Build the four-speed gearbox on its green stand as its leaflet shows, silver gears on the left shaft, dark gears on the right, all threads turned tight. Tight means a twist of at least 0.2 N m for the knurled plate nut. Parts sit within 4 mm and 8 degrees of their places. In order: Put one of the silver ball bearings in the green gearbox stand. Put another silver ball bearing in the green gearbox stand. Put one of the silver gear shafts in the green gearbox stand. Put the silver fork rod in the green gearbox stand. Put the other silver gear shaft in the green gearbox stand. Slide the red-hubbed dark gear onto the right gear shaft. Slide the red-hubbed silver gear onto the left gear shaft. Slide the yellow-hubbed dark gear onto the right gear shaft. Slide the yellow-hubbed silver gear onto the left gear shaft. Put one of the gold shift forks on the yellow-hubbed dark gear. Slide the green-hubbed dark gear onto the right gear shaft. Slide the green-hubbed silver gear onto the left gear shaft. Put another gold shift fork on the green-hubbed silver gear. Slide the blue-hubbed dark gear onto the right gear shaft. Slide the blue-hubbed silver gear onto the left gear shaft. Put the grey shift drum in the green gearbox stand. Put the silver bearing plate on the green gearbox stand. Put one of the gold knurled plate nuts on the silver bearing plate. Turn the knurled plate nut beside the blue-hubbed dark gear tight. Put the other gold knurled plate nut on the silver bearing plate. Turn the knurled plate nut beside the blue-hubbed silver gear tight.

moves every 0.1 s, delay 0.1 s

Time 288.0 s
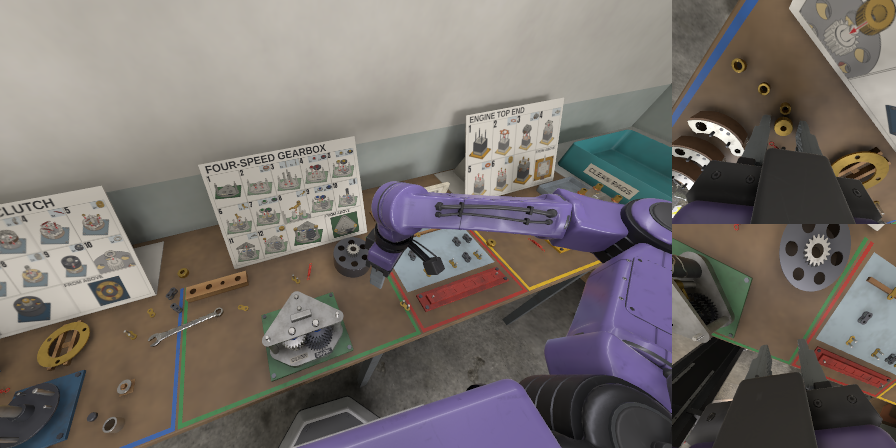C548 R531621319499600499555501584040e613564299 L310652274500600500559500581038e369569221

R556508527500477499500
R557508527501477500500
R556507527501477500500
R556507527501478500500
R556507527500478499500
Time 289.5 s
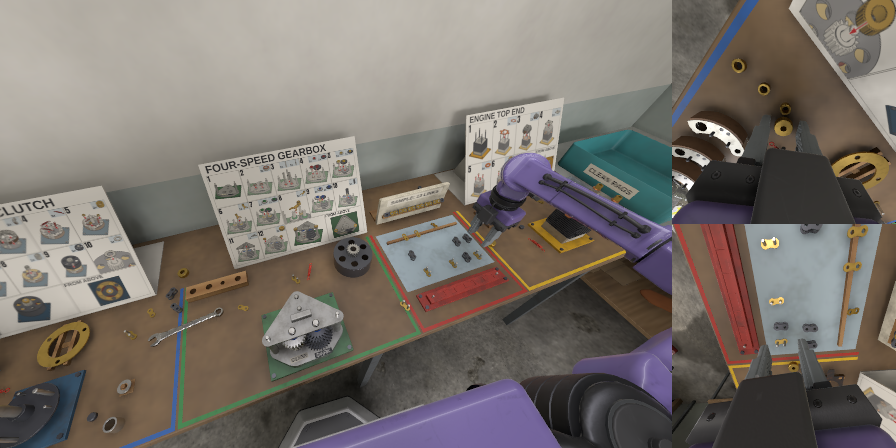C548 R605631354499600499456501590040e629570275 L310652274500600500559500581038e369569221

R548523524501479500500
R541530521501482500500e492507517 Le499500500
R528531514501488499500
R515527508
R504517503
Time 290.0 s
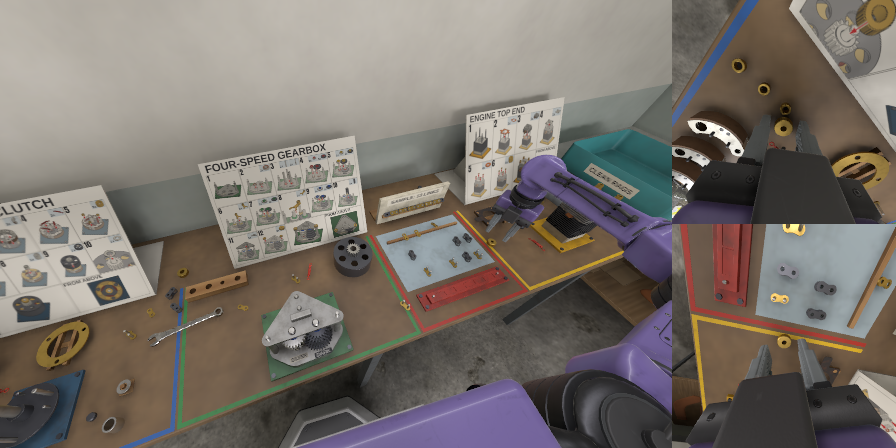C548 R625641364499600499431501572040e625571282 L310651274500600500559500581038e369568220

hold
hold
hold
hold
L500500500500499500462
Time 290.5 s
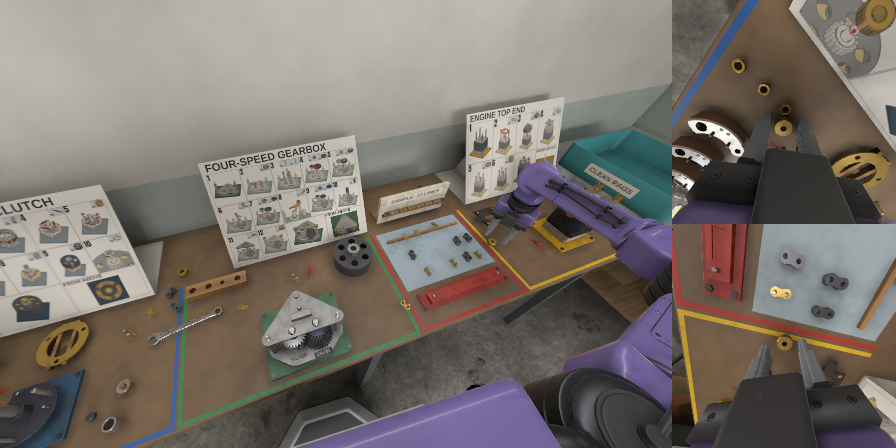C548 R625644364500600499431500572040e625572283 L310652274500600500559500581038e369568221

hold
hold
hold
L500498500
L500488500
L502476500
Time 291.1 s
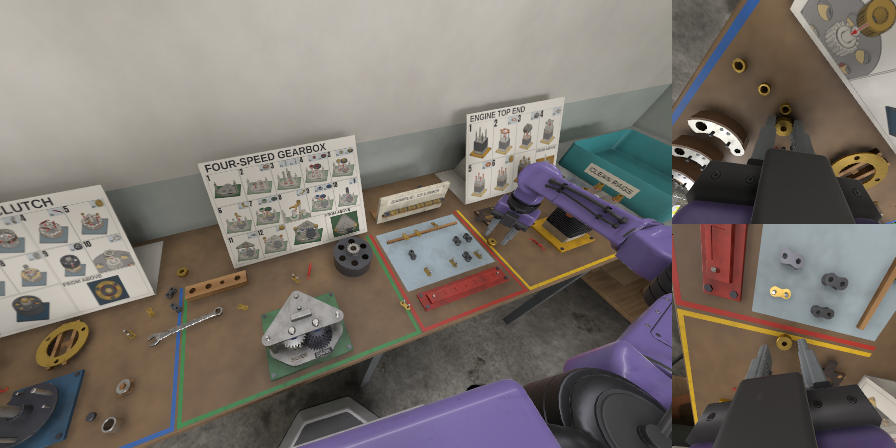C548 R625644364500600499431500572040e625572283 L310651274500600500559500581024e369568221

L509462502
L520454504500501499500
L535454507
L548460510500502499500e503514468
L558472512e504515472
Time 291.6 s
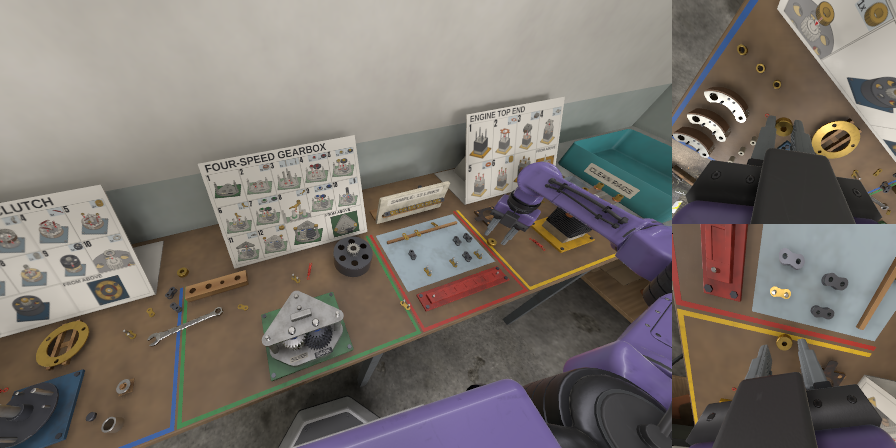C548 R625644365500600499431500572040e625572283 L318635275500600501559499581024e370569211

Re500501499 L563483513499502500500e505511478
L566491513
L568493513499502499500
L569493514500502499500
L569494514500502499500
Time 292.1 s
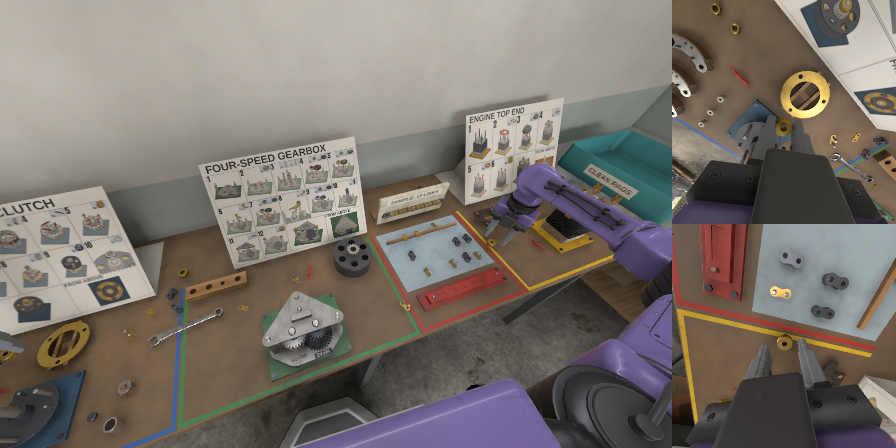C548 R625646364500600499431500572040e625573283 L346629281499600500561500579024e371575201

L568494514500502499500
L568494514
L569494514500502499500
L569494514500502499500
L569494513
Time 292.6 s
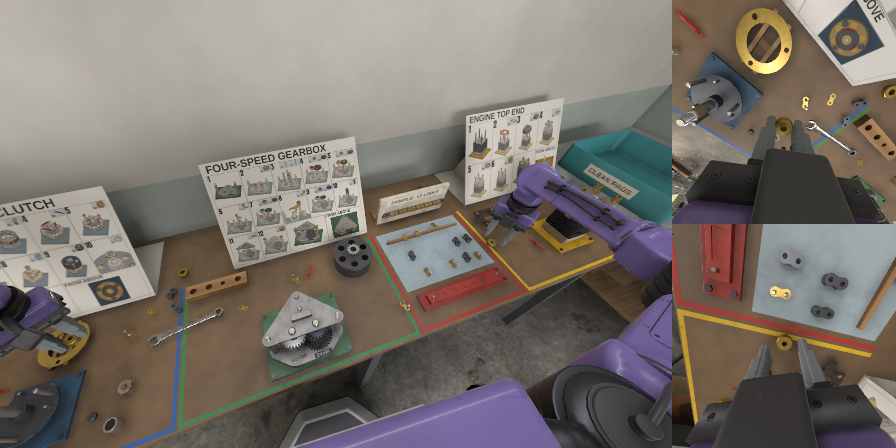C548 R625645365500600499431500572040e625573283 L375626287499600501563500578024e371574202

L569494513499502499500
L569495513
L569495514500502498500
L569495514500502498500
L569494513e506471549
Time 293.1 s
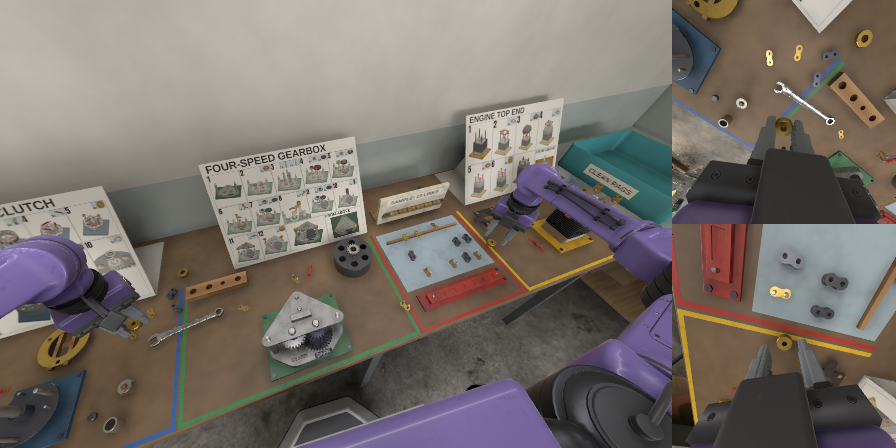C548 R625645364500600499431500572040e625573283 L408623294499600500565500576024e370562219

L569494512500502499500e510470552
L570494510500502499500e515471554
L570494508500502499500e520470554
L570494506500502499500e526473555
L570494503500502499500
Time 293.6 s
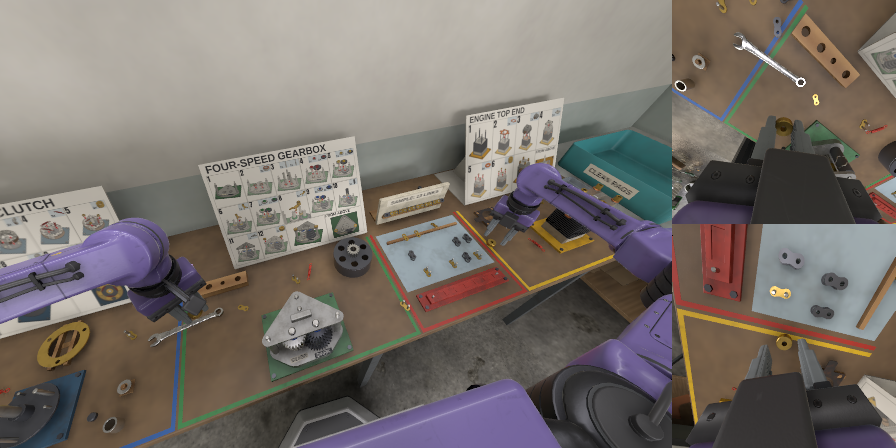C548 R625645365500600500431500572040e625573283 L434620298499600500567501574024e374551238

L571494502
L571494500500502498500e540478549
L571495500500502498500e544482547
L571495500e548485544
L570496500500502499500e553487541
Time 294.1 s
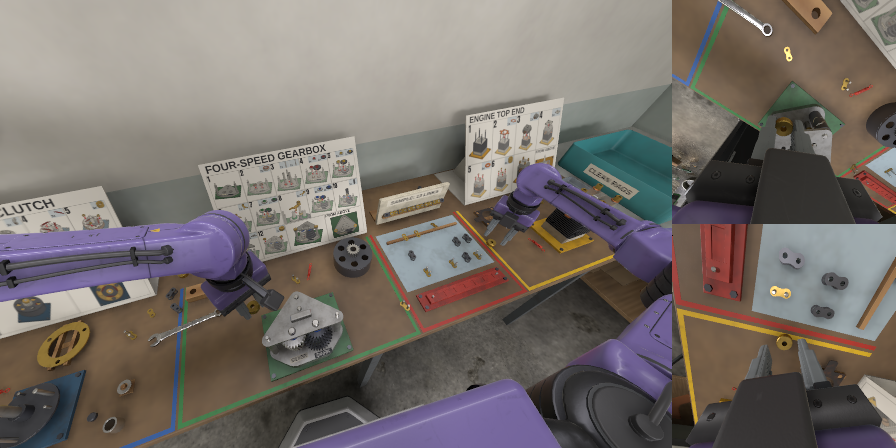C548 R625645365500600500431500572040e625573283 L464618299499600500569500572024e390540260

L571496500500502499500e556489537
L571496500500502499500e558492533
L569498500500502499500e558496529
L563501499e555500524
L546509499
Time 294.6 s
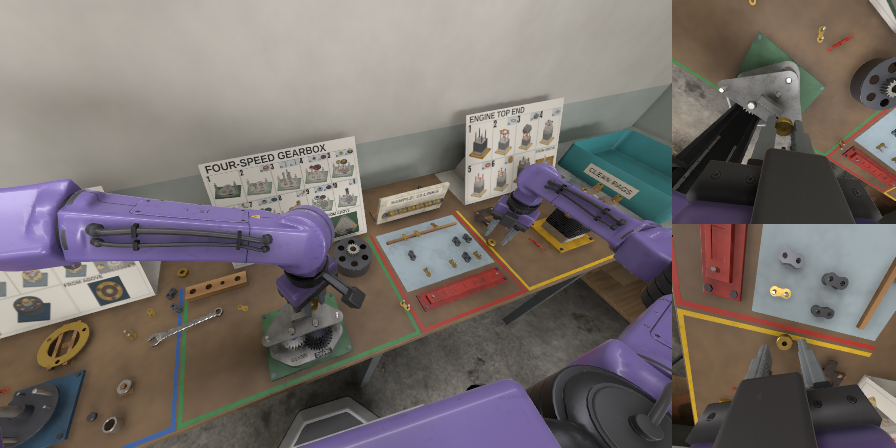C548 R625645365500600500431500572040e625573283 L494616299499600500571501570024e415535276

L527515499500501498500
L511514499
hold
hold
hold
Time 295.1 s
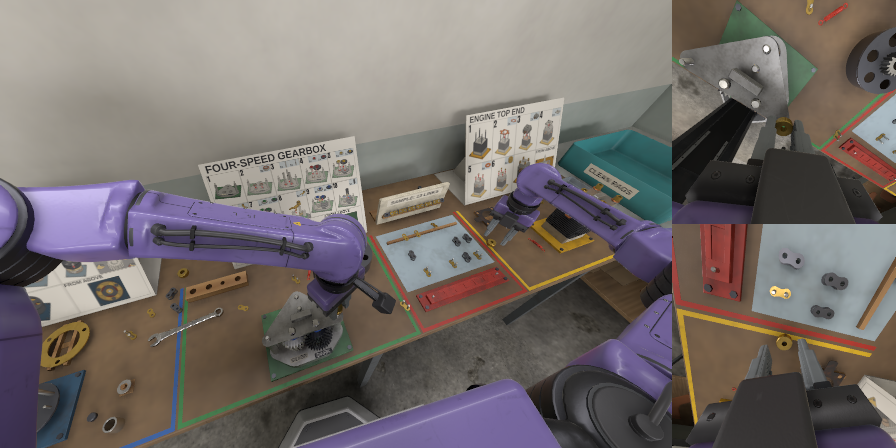C548 R625645364500600499431500572040e625573283 L504620299500600500572499570024e427537281

hold
hold
L500501499
L501502498
L501502497500500501500
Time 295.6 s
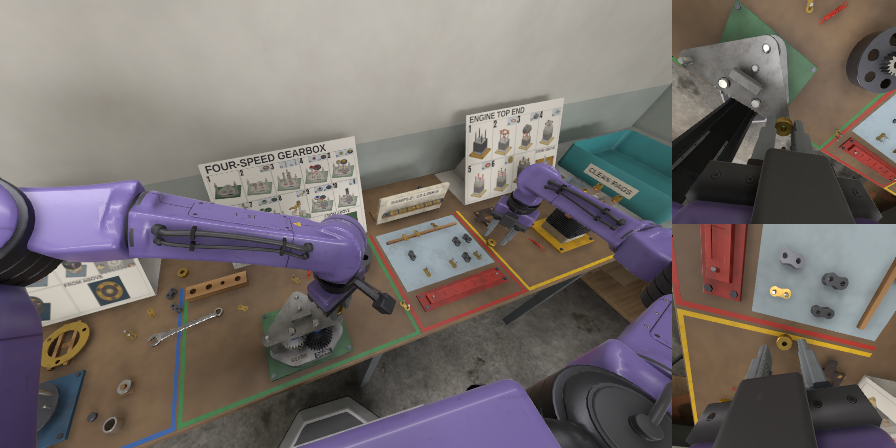C548 R625645364500600499431500572040e625573283 L504621299500600500572499570024e427537281

L502502497
L501503498
L500504499
L499505499
L500505499
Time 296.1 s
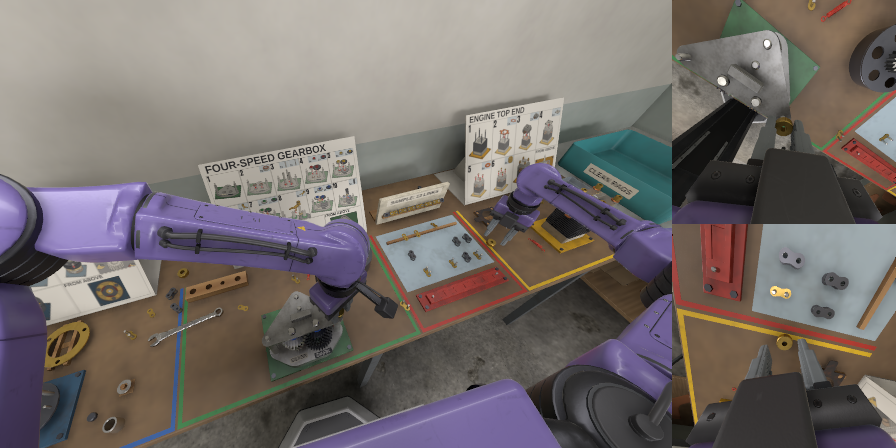C548 R625645364500600499431500572040e625573283 L504622298499600500572500570024e428537282

L500505499
L500505500
L500500500
hold
hold
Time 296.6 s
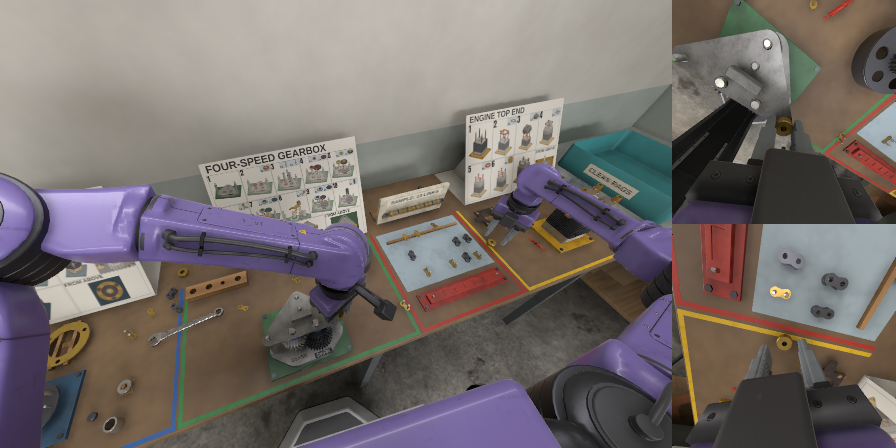C548 R625645364500600499431500572040e625573283 L504623298499600500572500570024e428537282

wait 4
L501501500
hold
L501503500
hold
hold
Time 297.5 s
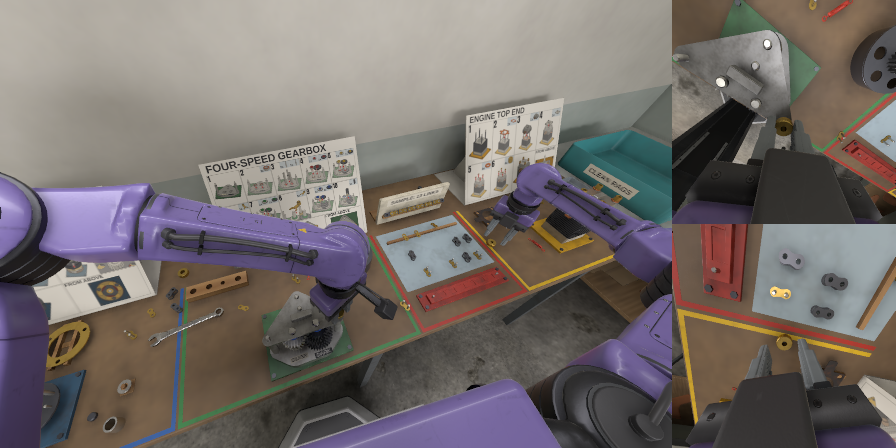C548 R625645365500600500431500572040e625573283 L504623298499600500572500570024e428537282

hold
hold
L501501499
hold
L501502499
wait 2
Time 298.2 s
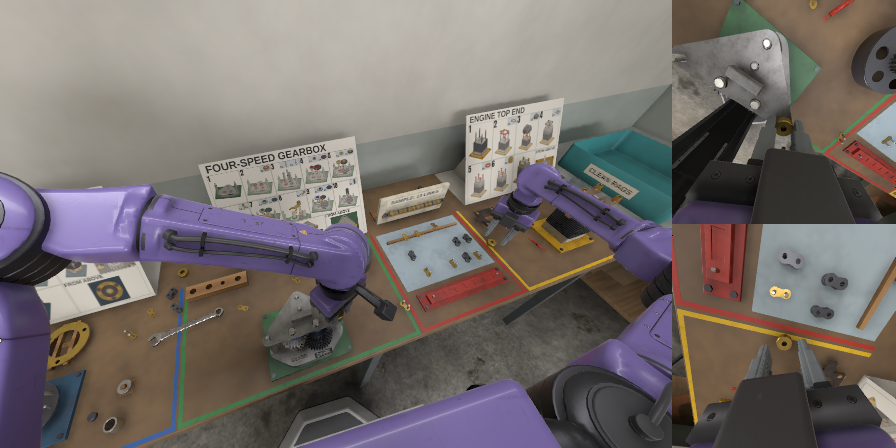C548 R625645364500600499431500572040e625573283 L504624298499600500572500570024e429537282

L501501500
hold
L501502500
hold
L501501500
L501501500
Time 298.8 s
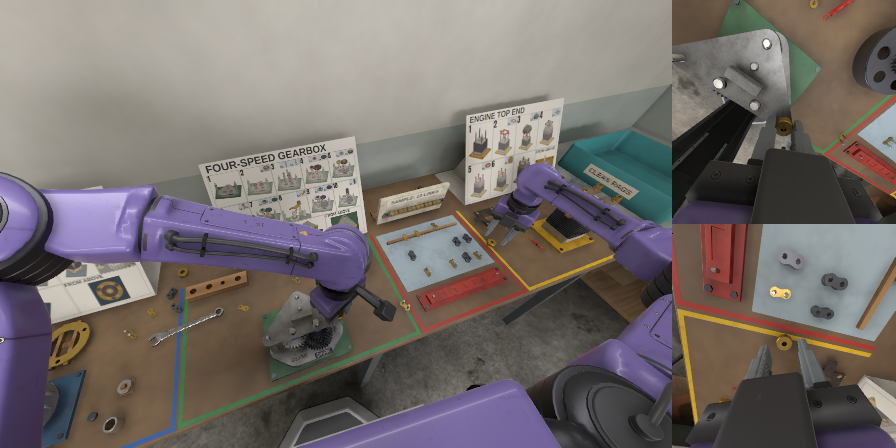C548 R625645365500600499431500572040e625573283 L504625298499600500572500570024e429537282

hold
L501502500
hold
hold
hold
hold
L500502500
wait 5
L501502500
hold
L501502499
L500502499
L499502499
hold
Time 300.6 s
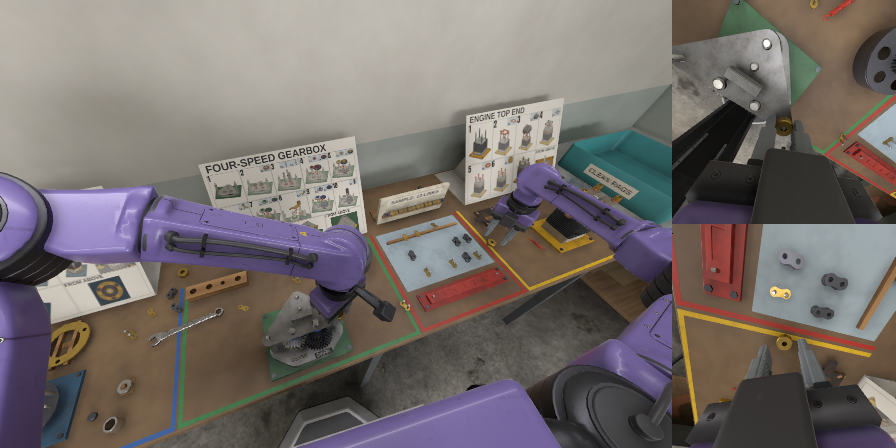C548 R625645365500600499431500572040e625573283 L504625298499600501572500570024e429537282

L499502500
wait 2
L499502501
hold
L500503502
hold
L501502501
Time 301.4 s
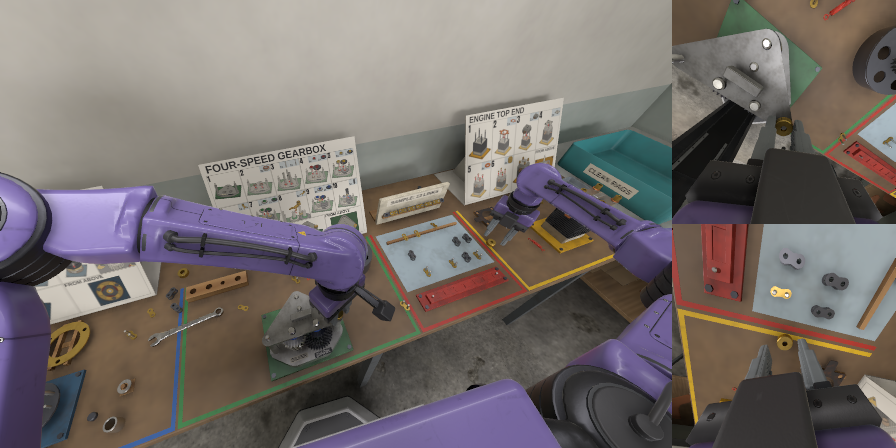C548 R625645365500600500431500572040e625573283 L504625298500600500572500570024e428537282

hold
L502502501
hold
L503502500
L503502499
L502502499
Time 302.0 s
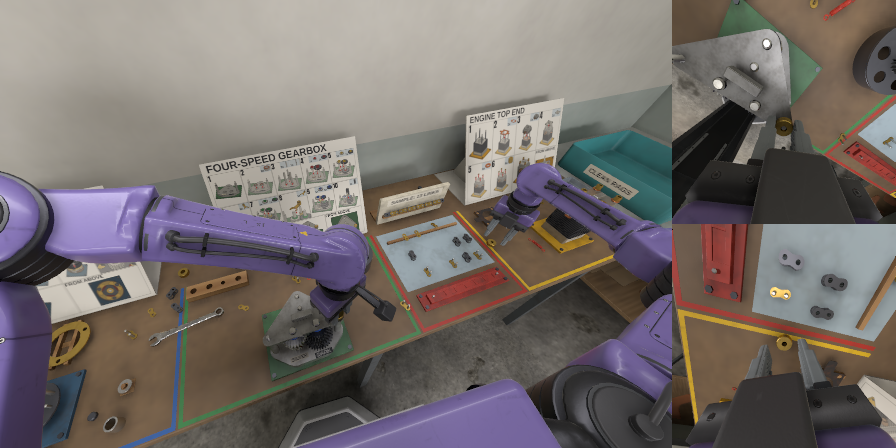C548 R626645365500600500431500572040e626573283 L504625298499600501572500570024e429537282

hold
L501502498
L500502498
L499502499
L498502499
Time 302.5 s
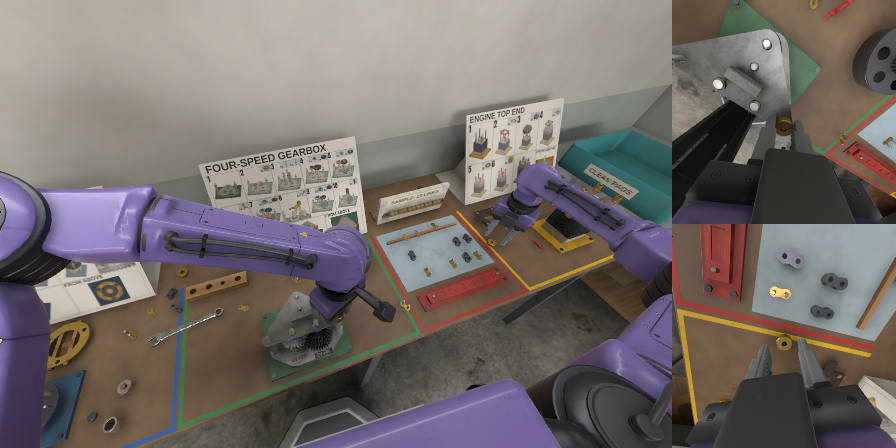C548 R625645364500600499431500572040e625573283 L504625298499600501572500570024e429537282

L497502499
L497502500
hold
L497503499
L496503499
L495503499
L494502500
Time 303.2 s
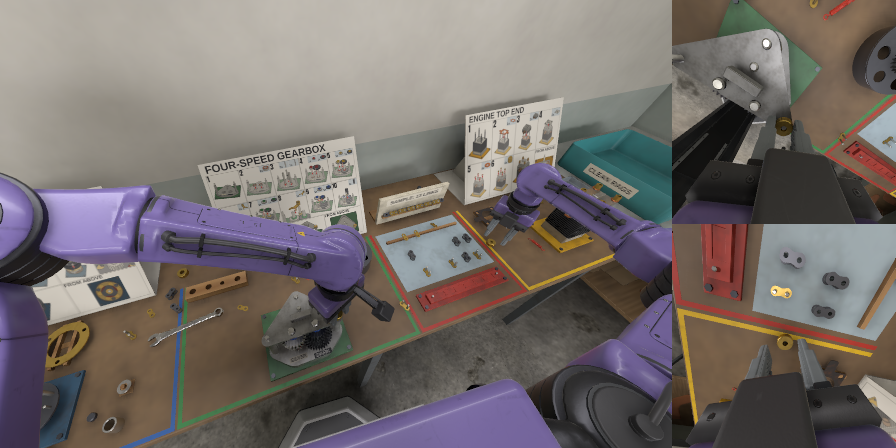C548 R625645364500600499431500572040e625573283 L503625298500600500572500570024e427537282

L494503501
L499500500500500500500
hold
hold
hold
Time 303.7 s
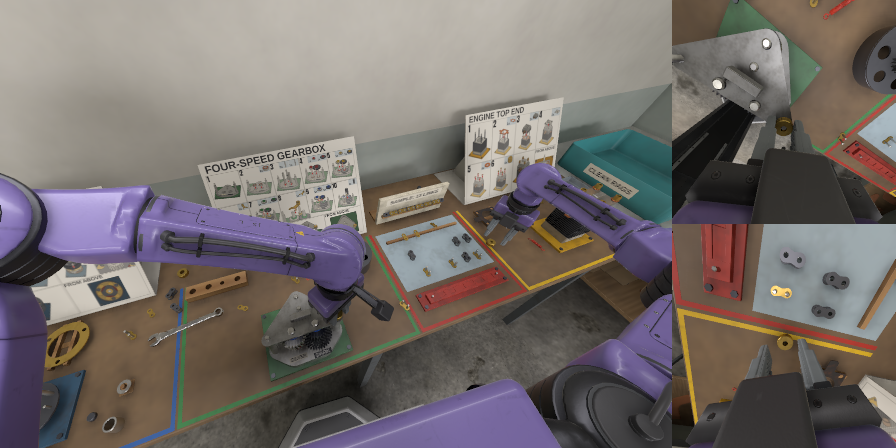C548 R625645365500600499431500572040e625573283 L504625298500600500572500570024e428537282

hold
hold
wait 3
L499501499500512500500
L499502499500534500500
L499502499500555500500
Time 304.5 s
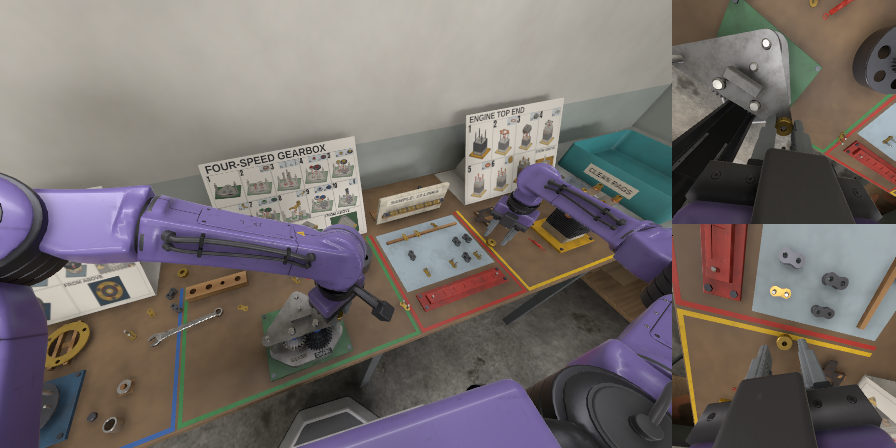C548 R625645365500600499431500572040e625573283 L504625298500600500577500564024e427538282

L499502499500566500500
L499502500500569500500
L499501500500569500500
L499501500500569500500
L499501500501569500500
